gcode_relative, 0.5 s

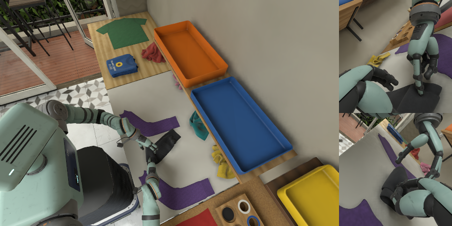R 396 -80 798, 6 17 -98, 38 91 18, 0, tips 28 65 79, 24 93 102, 5 34 54. L 414 8 845, 5 -23 -97, -76 62 -19, 61, tips 13 -2 105, 18 -76 105, 3 -76 106. Base. Camera 403 -276 1696, 21 46 -86, 91 -40 1

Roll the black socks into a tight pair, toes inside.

T2 G91 G1 X-0.4 Y-0.6 Z-3.5 A-0.7 B-2.6 C5.8 S61.6
